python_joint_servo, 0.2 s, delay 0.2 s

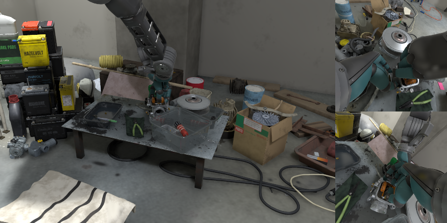R joints 63 -2 -141 41 -2 28 75, 481 29 93, 0 -1 -100, -3 100 -1, 3, tips 18 34 106, 18 61 107, 7 44 69, -10 41 62. L joints 57 16 -135 52 51 9 119, 478 65 60, -28 -70 -66, -89 -8 45, 17, tips 15 -24 124, 15 -67 125, 7 -45 63, -10 -43 56. Torso joints 10. Base. Camera 459 -1126 639, 4 89 -46, 100 -4 2
right.servo_j([1.105, -0.042, -2.453, 0.708, -0.027, 0.485, 1.312])
right.gripper.move(0.003)
right.move_thumb(0.018, 0.034, 0.106)
right.move_index(0.018, 0.061, 0.107)
right.move_middle(0.007, 0.044, 0.069)
right.move_ring(-0.010, 0.041, 0.062)
left.servo_j([0.998, 0.276, -2.349, 0.910, 0.891, 0.150, 2.082])
left.gripper.move(0.017)
left.move_thumb(0.015, -0.024, 0.124)
left.move_index(0.015, -0.067, 0.125)
left.move_middle(0.007, -0.045, 0.063)
left.move_ring(-0.010, -0.043, 0.056)
torso.move(0.010)
base.move(0.000, 0.000, 0.000)

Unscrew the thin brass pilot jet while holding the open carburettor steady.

right.servo_j([1.151, 0.071, -2.389, 1.051, 0.015, -0.092, 1.663])
right.gripper.move(0.004)
right.move_thumb(0.018, 0.033, 0.107)
right.move_index(0.018, 0.061, 0.108)
right.move_middle(0.007, 0.044, 0.072)
right.move_ring(-0.010, 0.040, 0.066)
left.servo_j([0.997, 0.277, -2.353, 0.909, 0.891, 0.154, 2.084])
left.gripper.move(0.002)
left.move_thumb(0.016, -0.033, 0.122)
left.move_index(0.016, -0.060, 0.123)
